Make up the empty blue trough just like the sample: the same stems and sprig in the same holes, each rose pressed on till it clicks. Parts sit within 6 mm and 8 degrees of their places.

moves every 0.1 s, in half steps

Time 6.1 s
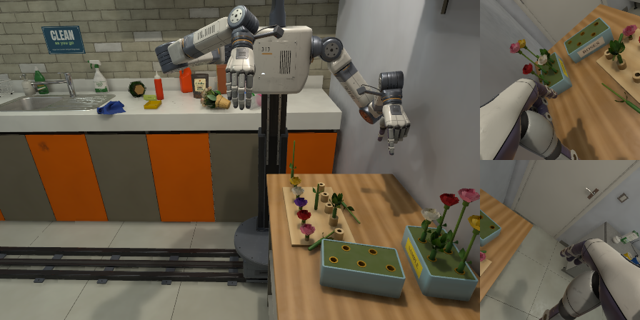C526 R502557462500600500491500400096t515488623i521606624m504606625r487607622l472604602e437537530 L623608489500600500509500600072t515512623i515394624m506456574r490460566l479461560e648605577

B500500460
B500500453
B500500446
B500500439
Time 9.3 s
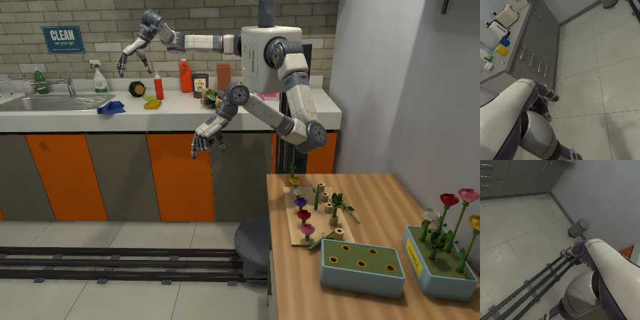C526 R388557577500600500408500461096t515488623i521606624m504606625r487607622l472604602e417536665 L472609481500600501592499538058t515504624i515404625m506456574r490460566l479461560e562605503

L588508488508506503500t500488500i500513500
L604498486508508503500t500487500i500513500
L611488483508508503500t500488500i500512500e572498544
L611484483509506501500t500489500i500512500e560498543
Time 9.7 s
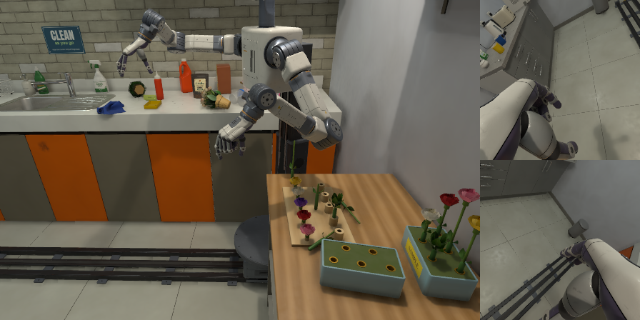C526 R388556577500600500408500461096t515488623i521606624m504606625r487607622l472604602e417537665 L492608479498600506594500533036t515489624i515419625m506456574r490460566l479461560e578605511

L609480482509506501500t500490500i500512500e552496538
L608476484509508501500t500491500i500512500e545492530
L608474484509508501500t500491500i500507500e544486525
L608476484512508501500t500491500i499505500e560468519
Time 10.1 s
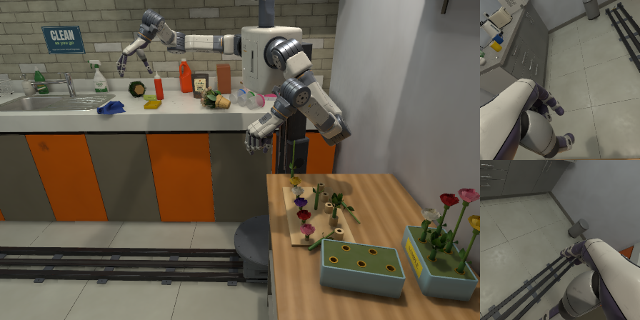C526 R388557577500600500408500461096t515488623i521606624m504606625r487607622l472604602e417537665 L515603475496599512596500529018t515477625i516433625m506457574r490460566l479461560e589604519

L611478483512508501500t500497499i500505499e574452519
L611482483509508501500t501484495i502520494m500500498r500500498l500500498e573448521
L612486482509506501500t500495499i500505499m501500500r500500499l501500500e570446526
L612492482509506501500t501485496i502511496m500500498r500500498l500500498e554456524
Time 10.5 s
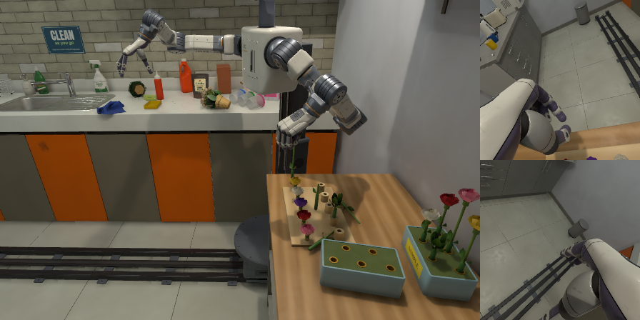C526 R388557577500600500408500461096t515488623i521606624m504606625r487607622l472604602e417537665 L538599472496598519597500523000t516464622i517447622m506457573r490460565l479461559e604594523

L611498483509506501500t500504502i499494502m500500501r500500501l500500501
L611510483509508501500t499507502i498491502m500500501
L608520484509508501500t499509503i498489503
L605534485511508502500e533464515
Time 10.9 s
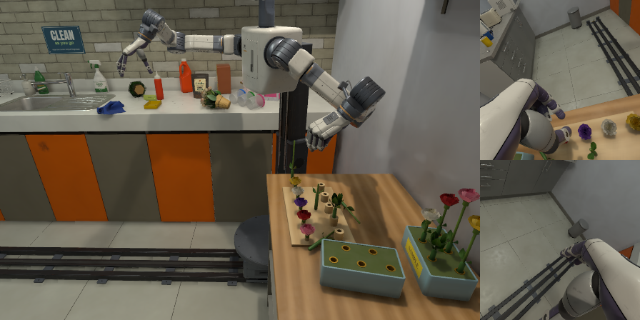C526 R388557577500600500408500462096t515488623i521606624m504606625r487607622l472604602e417537665 L562601469495597525598500518007t515469624i515438625m506456574r490460566l478461559e609589528

L599546486509506501500e533460515
L594560487506504499500
L586572488
L570584490
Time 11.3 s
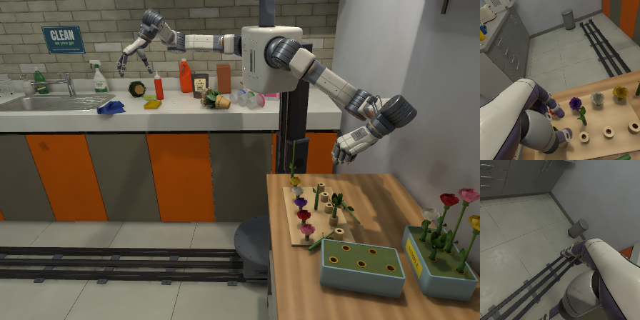C526 R388556577500600500408500462096t515488623i521606624m504606625r487607622l472604602e417536665 L582613466495595530599501516009t515470625i515436625m506456574r490460566l478461560e614584530

L560592490
L549598492
L539602495
L527600496
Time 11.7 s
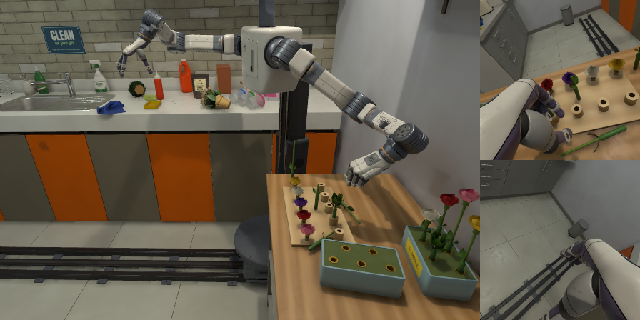C526 R388557577500600500408500461096t515488623i521606624m504606625r487607622l472604602e417536665 L593633465495595530599500516009t515470625i515436625m506456574r490460566l478461560e611587530

L517590497
L508574498
L503556499
L501530498
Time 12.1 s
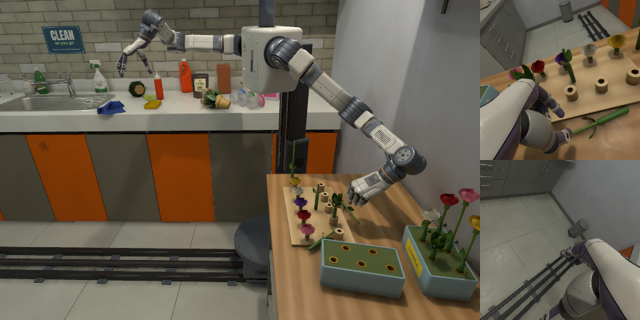C526 R388557577500600500408500462096t515488623i521606624m504606625r487607622l472604602e417536665 L595649464495595530599500515009t515470625i515436625m506456574r490460566l478461560e608591527

hold
hold
hold
L500516500
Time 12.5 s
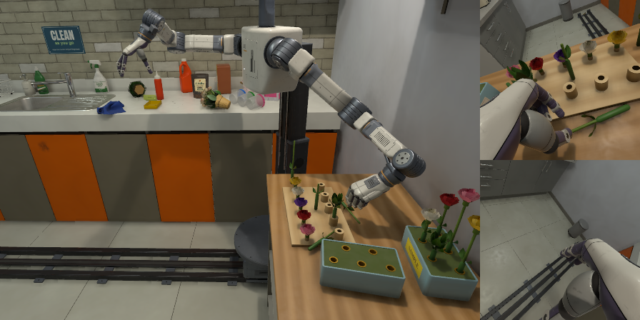C526 R388556577500600500408500462096t515488623i521606624m504606625r487607622l472604602e417536665 L595651464496595530599500515009t515470625i515436625m506456574r490460566l478461560e607591527

L500534500502502501500
L500542500
L500540500
L500534500
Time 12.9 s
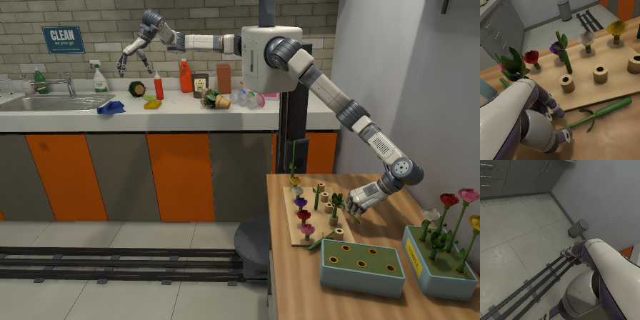C526 R388557577500600500408500461096t515488623i521606624m504606625r487607622l472604602e417536665 L595658464495595531599500515009t515470625i515436625m506456574r490460566l478461560e605593525

L500528500
L500516500
hold
hold
L500500500t500494500i500503501
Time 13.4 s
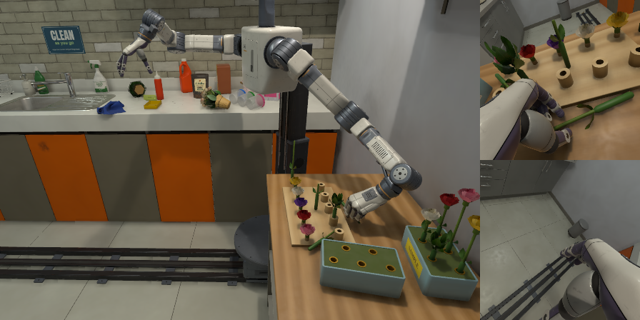C526 R388557577500600500408500461096t515488623i521606624m504606625r487607622l472604602e417536665 L595662464495595531599500514009t515470625i515436625m506456574r490460566l478461560e603594523

hold
Lt500494500i501505500
Lt500498499
Lt500494498i501507498m500500499r500500499l501500499
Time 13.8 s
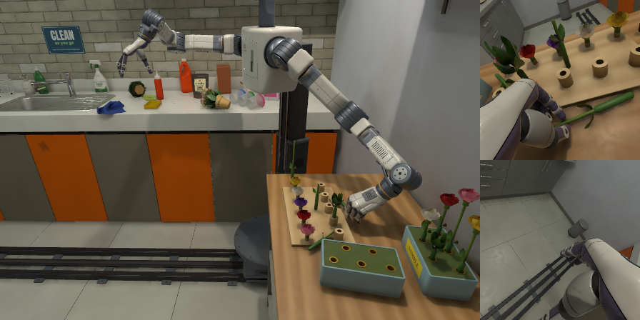C526 R388557577500600500408500462096t515488623i521606624m504606625r487607622l472604602e417536665 L595662464495595531599500514000t515464624i516441626m506457574r490460566l478461560e603594523

Lt500498500i500503500m499500500r500499500l501500500
Lt500497499i500503499r500500499
Lt501493498i501507498m500500498r500500498l500500498
Lt501489496i502511496m501500497r500500497
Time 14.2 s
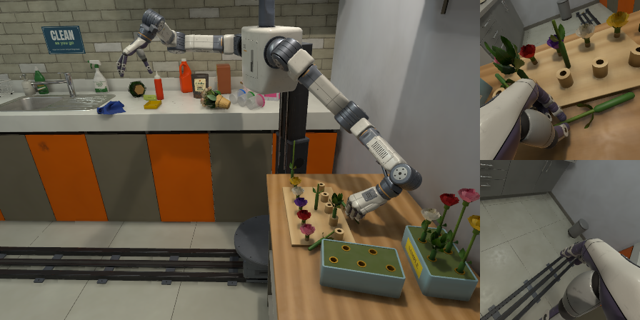C526 R388557577500600500408500462096t515488623i521606624m504606625r487607622l472604602e417536665 L595662464495595531599500514000t515461624i516444625m506456573r490460565l479461559e603594523

Lr500500497l501500497
Lt501493498m500500497r500500497l501500498
Lt501493497i501507497m500500497r500500497l501499498
Lt500505502i499495502m500500504r500500504l500501503
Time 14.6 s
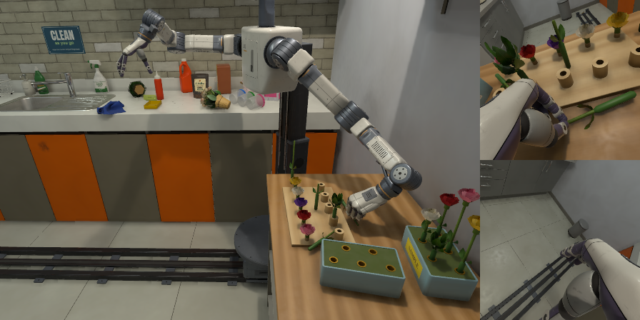C526 R388557577500600500408500462096t515488623i521606624m504606625r487607622l472604602e417536665 L595662464495595531599500514000t515458623i517448624m506456569r490460561l479460555e603594523

Lt500501500i500499500m500500504r500500504
Lt500497499i500503499m500500501r500499501l500500501
Li501505498m500500497r500500497l500500498
Lr500500497
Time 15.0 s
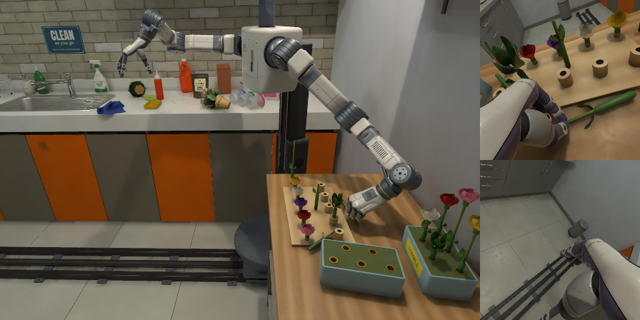C526 R388557577500600500408500462096t515488623i521606624m504606625r487607622l472604602e417536665 L595662464495595531599500514000t515458623i517448624m507457571r490460563l479461557e603594523

Lm500500497r500500497l500500498
Lm500500497l501499498
Lt500498500i500502500m500500497r500499498
Ll500499498
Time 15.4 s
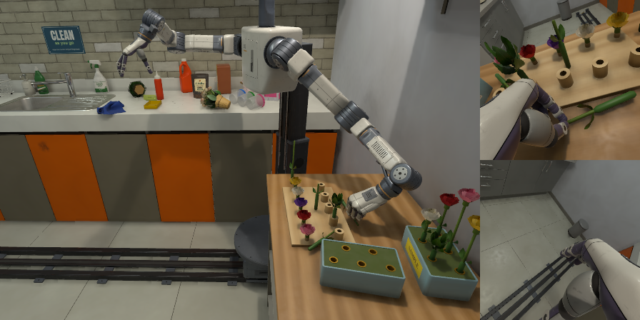C526 R388557577500600500408500462096t515488623i521606624m504606625r487607622l472604602e417536665 L595662464495595531599500514000t515458623i517448624m507456567r490459560l479460555e603594523

Lm500499498r499499498
Lt501500500i500500499m500500501r499500501l500500501
Lt500502500i499498500m500500502r500500503l501501503
Lt500504501i499496501l501502503
Lt500507501i499493501m500500502r500500502l500501502
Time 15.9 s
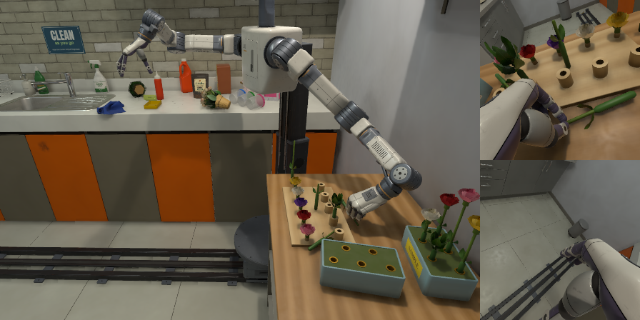C526 R388557577500600500408500462096t515488623i521606624m504606625r487607622l472604602e417536665 L595662464495595531599500514000t515460624i516446625m507456568r490459562l479461556e603594523

Lt500509501i499491501m500500502r500500502l500500502
Lm500500502r500500502
Lt500505500i499495500m500500502r500500502l500500502
Lm499500502r500500502
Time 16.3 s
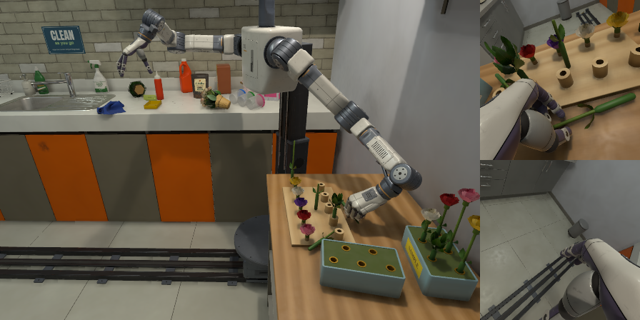C526 R388557577500600500408500462096t515488623i521606624m504606625r487607622l472604602e417536665 L595662464495595531599500514007t515469624i515438625m507456571r490459564l479461558e603594523

Lm499500502
Lm500500502
L500498500m500500502
L500488500
L500476500500498500500
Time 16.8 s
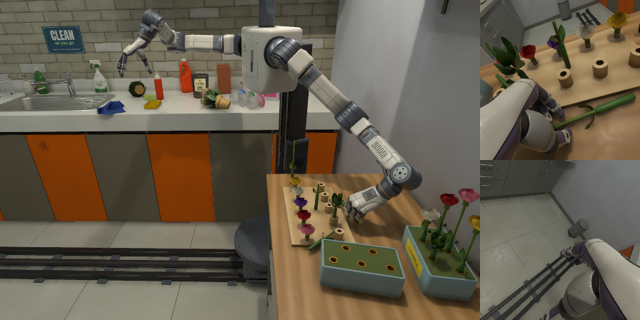C526 R388557577500600500408500462096t515488623i521606624m504606625r487607622l472604602e417536665 L595661464495595531599500514009t515470624i515436625m506456574r490459566l478461559e604593524

L500466500
L500460500
L500458500
L500462500
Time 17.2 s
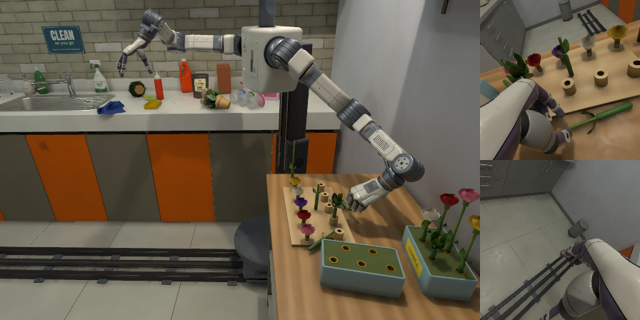C526 R388556577500600500408500461096t515488623i521606624m504606625r487607622l472604602e417536665 L595653464495595530599500515009t515470624i515436625m506456574r490459566l478461559e606592526

L500478500
hold
hold
hold
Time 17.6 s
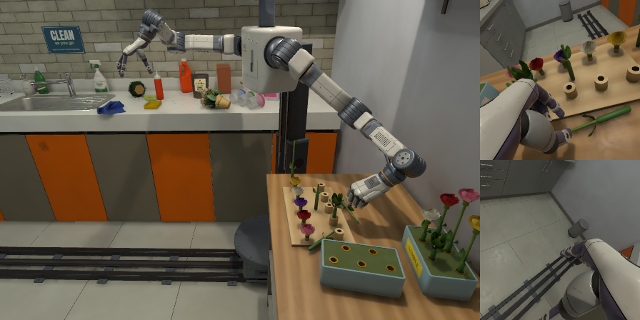C526 R388557577500600500408500462096t515488623i521606624m504606625r487607622l472604602e417536665 L595650464495595531599500515009t515470624i515436625m506456574r490459566l478461559e607591527

L499496516498502499500t500502500i500498500
L497494539
L497490565496504499500i500499500
L496488577494504501500
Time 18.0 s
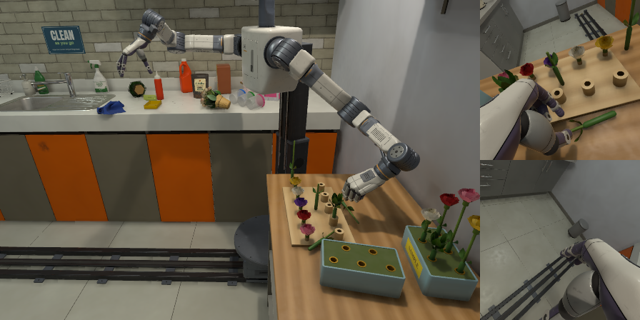C526 R388557577500600500408500461096t515488623i521606624m504606625r487607622l472604602e417536665 L595649474497596528599500513012t515472624i515435625m506456574r490459566l478461559e610592536

L497500561496504499500
L498516535
L497518512
L497510501499500502500
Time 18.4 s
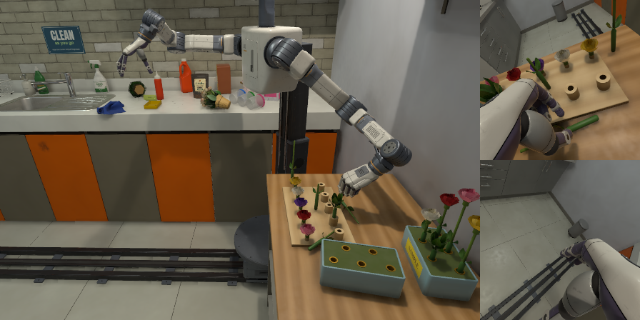C526 R388557577500600500408500462096t515488623i521606624m504606625r487607622l472604602e417536665 L594651480497596527599500512012t515472624i515435625m506456574r490459566l478461559e610594545

L499502497
hold
hold
hold
